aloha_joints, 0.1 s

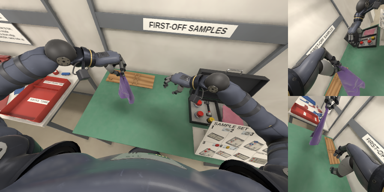R joints 34 51 -41 128 60 -57 6, 456 -105 1203, 16 20 -97, 59 76 26, 39, tips 15 20 124, 24 74 125, 6 74 125, -10 40 66, -21 39 60. L joints 65 70 -58 133 80 -48 12, 444 142 1310, 20 -24 -95, -59 74 -31, 0, tips 15 -36 125, 25 -46 124, 6 -49 126, -10 -43 56, -22 -42 51. Torso joints 941. Base. Head 6 57. Camera 115 6 1639, 54 5 -84, 10 -100 0
[1.136, 1.223, -1.004, 2.315, 1.396, -0.833, 0.202, 0.00, 0.015, -0.036, 0.125, 0.025, -0.046, 0.124, 0.006, -0.049, 0.126, -0.010, -0.043, 0.056, -0.022, -0.042, 0.051, 0.600, 0.890, -0.708, 2.230, 1.039, -1.002, 0.108, 0.41, 0.015, 0.020, 0.124, 0.024, 0.074, 0.125, 0.006, 0.074, 0.125, -0.010, 0.040, 0.066, -0.021, 0.039, 0.060, 0.941, 0.000, 0.000, 0.000, 0.100, 0.999]

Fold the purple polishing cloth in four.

[1.137, 1.226, -1.003, 2.322, 1.393, -0.834, 0.209, 0.00, 0.018, -0.068, 0.111, 0.019, -0.035, 0.119, 0.005, -0.035, 0.118, -0.010, -0.043, 0.056, -0.022, -0.042, 0.051, 0.597, 0.895, -0.706, 2.236, 1.038, -1.001, 0.111, 0.41, 0.015, 0.020, 0.124, 0.024, 0.074, 0.125, 0.006, 0.074, 0.125, -0.010, 0.040, 0.066, -0.021, 0.039, 0.059, 0.941, 0.000, 0.000, 0.001, 0.102, 0.998]
